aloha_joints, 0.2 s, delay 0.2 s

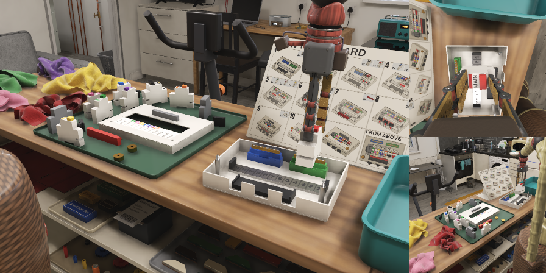R joints 30 39 15 61 1 66 35, 676 -368 156, 0 1 -100, -91 -41 0, 44. Torso joints 244. Base. Camera 24 -811 480, 58 70 -42, 77 -63 0
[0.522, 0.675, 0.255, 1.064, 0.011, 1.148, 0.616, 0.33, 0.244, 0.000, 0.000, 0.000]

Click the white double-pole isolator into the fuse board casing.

[0.536, 0.749, 0.269, 1.025, 0.013, 1.091, 0.647, 0.23, 0.244, 0.000, 0.000, 0.000]
